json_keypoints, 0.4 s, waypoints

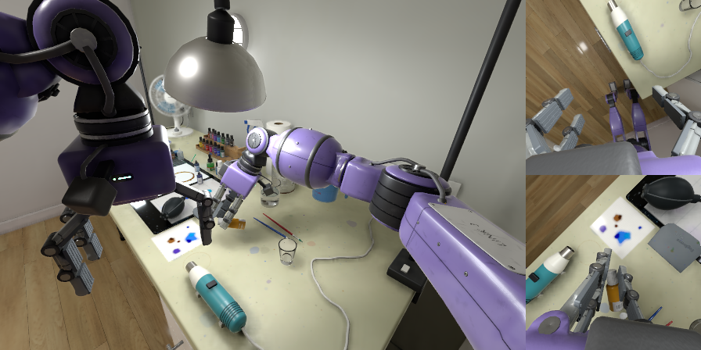R 777 -126 101, 13 49 -86, 82 -55 -19, 19. L 488 15 274, 0 0 -100, 0 -100 0, 128. Head -22 27. Camera 218 -34 513, 83 -33 -46, -37 -93 0
{"right": {"points": [761.6, -185.0, 204.7, 761.0, -115.4, 104.9, 793.1, -137.0, 97.4]}, "left": {"points": [488.4, 14.6, 394.5, 488.4, -59.4, 274.5, 488.2, 88.5, 274.4]}, "head": [-0.382, 0.472]}

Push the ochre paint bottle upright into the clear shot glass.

{"right": {"points": [761.3, -205.2, 193.4, 761.5, -122.0, 104.9, 793.1, -141.8, 94.8]}, "left": {"points": [488.2, 14.6, 394.6, 488.3, -59.5, 274.6, 488.0, 88.5, 274.5]}}
